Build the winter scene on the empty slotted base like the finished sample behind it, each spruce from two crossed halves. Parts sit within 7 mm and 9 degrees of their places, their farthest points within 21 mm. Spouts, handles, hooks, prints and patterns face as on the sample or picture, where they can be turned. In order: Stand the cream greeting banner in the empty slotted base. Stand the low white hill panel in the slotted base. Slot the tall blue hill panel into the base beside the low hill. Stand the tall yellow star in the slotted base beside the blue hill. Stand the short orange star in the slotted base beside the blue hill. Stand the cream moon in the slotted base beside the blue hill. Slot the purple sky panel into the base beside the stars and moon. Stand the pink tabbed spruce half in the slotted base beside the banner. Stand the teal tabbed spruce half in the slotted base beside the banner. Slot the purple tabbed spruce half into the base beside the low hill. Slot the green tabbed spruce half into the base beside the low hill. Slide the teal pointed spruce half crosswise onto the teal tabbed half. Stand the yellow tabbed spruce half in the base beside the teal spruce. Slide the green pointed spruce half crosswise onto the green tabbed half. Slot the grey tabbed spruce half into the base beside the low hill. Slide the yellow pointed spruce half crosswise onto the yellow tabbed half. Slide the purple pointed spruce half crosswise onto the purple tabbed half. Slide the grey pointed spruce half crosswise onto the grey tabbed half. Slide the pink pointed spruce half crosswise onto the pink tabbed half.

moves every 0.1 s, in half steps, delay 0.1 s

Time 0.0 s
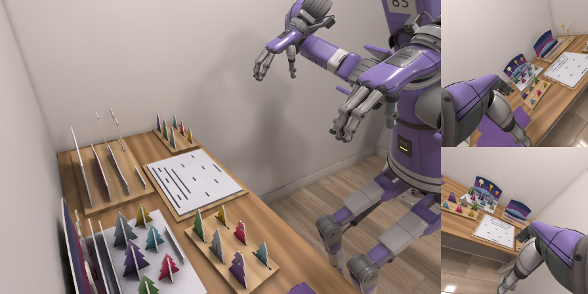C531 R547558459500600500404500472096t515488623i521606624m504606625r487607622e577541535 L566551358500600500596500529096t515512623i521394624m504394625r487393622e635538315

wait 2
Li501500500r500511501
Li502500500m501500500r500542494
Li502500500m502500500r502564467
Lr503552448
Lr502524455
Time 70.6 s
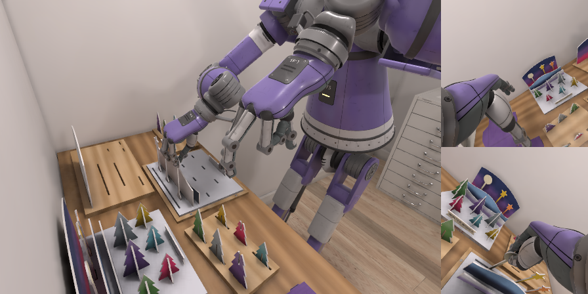C531 R475598397478597512414487451000t515539624i524551625m507553625r490542556e498568477 L517551333500600500584500554096t515512623i523394624m506394625r490459566e607506315

R500506500
hold
Rt502510497i499495498m499495498r500501500
R501504502t501503499i500498499m500498499r500501500
Rt500499500i500501500m500501500r500499500
R500502500t500499500i500501500r500499500
R500498500t500498500i500502500m500502500
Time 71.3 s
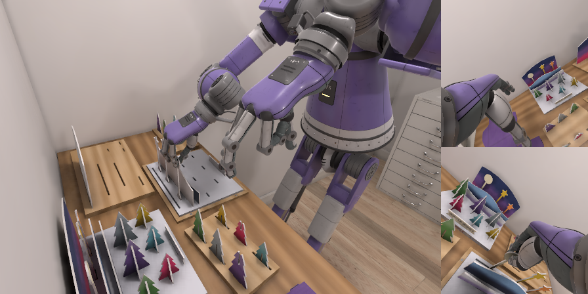C531 R475598397478597513414487451001t514537624i524552626m507554625r490542556e498569477 L517551333500600500584500554096t515512623i523394624m506394625r490459566e607506315

R500490500t500498500i500503500m500503500
R498480501t500495500i499507500m500506500r500500502
R496466501i499507500r500499505
R491458502499500498500t501498500r500499506
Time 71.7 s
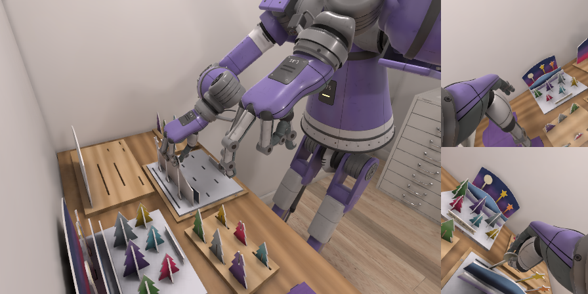C531 R475595397478597513414487451009t514534624i524557625m507558625r490542557e497568477 L517551333500600500584500554096t515512623i523394624m506394625r490459566e607506315

R478456504498498497500i500502500r500499506
R458458511498498497500r500499505
R436460515496498495500r500499504
R419464518496498495500
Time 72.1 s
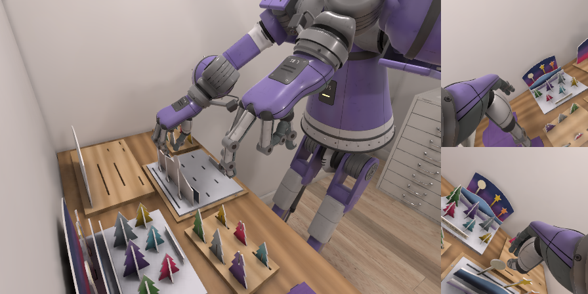C531 R468586399480597511414488450013t515533624i523561625m507560625r490540564e493563479 L517551333500600500584500554096t515512623i523394624m506394625r490459566e607506315

R405470520494498495500r500500501e477462529
R398474523494498495500e477462529
R396478524492498496500e481468524
R398486523494498495500e485474516
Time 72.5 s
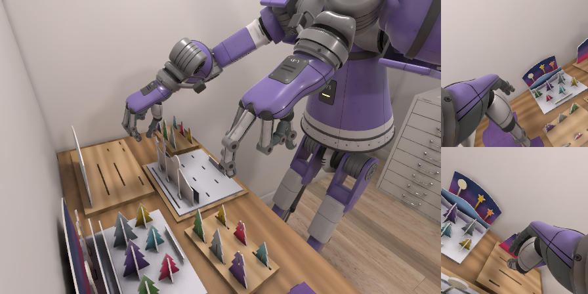C531 R451581402483598507414489450013t515533624i524561625m507560625r490540566e490557483 L517551333500600500584500554096t515512623i523394624m506394625r490459566e607505316

R393486524492498496500
R393492524492498496500
R395498523494498495500
R397500522494498495500
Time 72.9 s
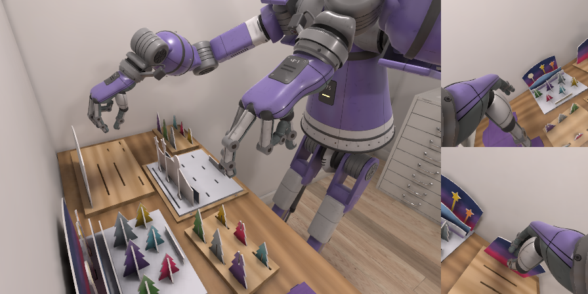C531 R427578407488599501415490449013t515533624i524561625m507560625r490540566e486550484 L517551333500600500584500554096t515512623i523394624m506394625r490459566e607506315

R404504521494498495500
R417510519495498496500
R433516514496498498500
R451522511497500500500
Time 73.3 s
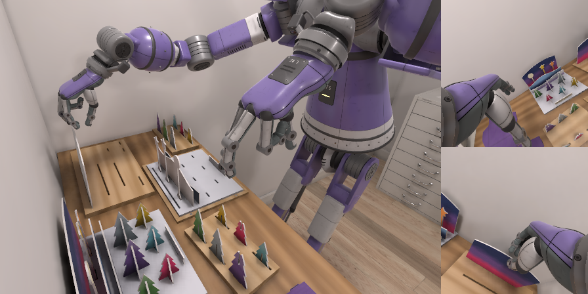C531 R407579411492600497415492448013t515533624i524561625m507560625r490540566e483546478 L517551333500600500584500554096t515512623i523394624m506394625r490459566e607506315

R475524503497500500500
R488520501
R497512500
hold
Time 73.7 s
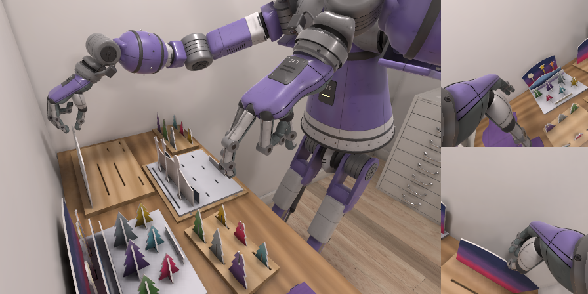C531 R402583412493600495415492448013t515533624i524561625m507560625r490540566e483546476 L517551333500600500584500554096t515512623i523394624m506394625r490459566e607506315

hold
hold
R504518502
R507534502
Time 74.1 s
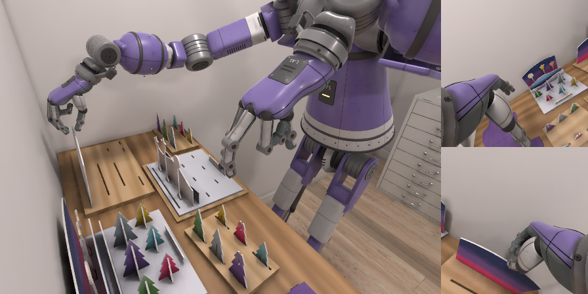C531 R403585412493600495415491448013t515533624i524561625m507560625r490540566e483546476 L517551333500600500584500554096t515512623i523394624m506394625r490459566e607506315

R505538504
R501526502
R500514500
hold
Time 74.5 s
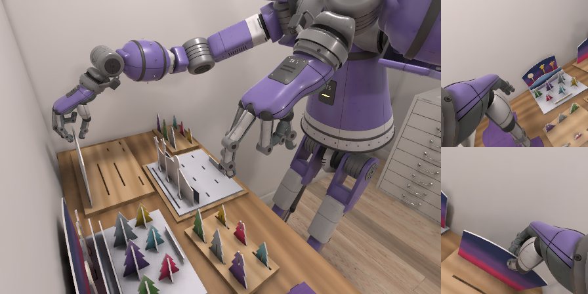C531 R403590413493600496415492448013t515533624i524561625m507560625r490540566e484549476 L517551333500600500584500554096t515512623i523394624m506394625r490459566e607506315

R500500500
hold
Rt500502500i500497500m499497500
R500502500t500504500i500495500m499495500
R500504500i500495500
Rt500504500i500495500m500495500
